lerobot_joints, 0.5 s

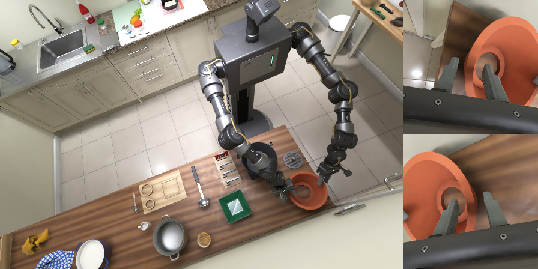R joints 86 9 -124 52 -27 8 -29, 757 -101 100, 43 32 -84, -1 -93 -36, 40. L joints 76 11 -90 46 -45 -6 -55, 757 96 100, 44 -32 -84, 0 -93 36, 40. Torso joints 799. Base. Camera 824 -410 1348, -45 -1 -89, 34 92 -18
{"right_j1.pos": 86.2, "right_j2.pos": 9.2, "right_j3.pos": -123.7, "right_j4.pos": 52.4, "right_j5.pos": -27.4, "right_j6.pos": 7.7, "right_j7.pos": -28.8, "right_grip.pos": 37, "left_j1.pos": 75.6, "left_j2.pos": 11.2, "left_j3.pos": -89.8, "left_j4.pos": 46.4, "left_j5.pos": -45.4, "left_j6.pos": -5.9, "left_j7.pos": -55.1, "left_grip.pos": 36, "t1.pos": 798.5, "forward.pos": 0.0, "left.pos": 0.0, "turn_left.pos": 0.0}

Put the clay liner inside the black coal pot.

{"right_j1.pos": 86.2, "right_j2.pos": 9.2, "right_j3.pos": -123.7, "right_j4.pos": 52.5, "right_j5.pos": -27.4, "right_j6.pos": 7.6, "right_j7.pos": -28.8, "right_grip.pos": 2, "left_j1.pos": 75.6, "left_j2.pos": 11.2, "left_j3.pos": -89.8, "left_j4.pos": 46.4, "left_j5.pos": -45.4, "left_j6.pos": -5.9, "left_j7.pos": -55.1, "left_grip.pos": 0, "t1.pos": 798.5, "forward.pos": 0.0, "left.pos": 0.0, "turn_left.pos": 0.0}
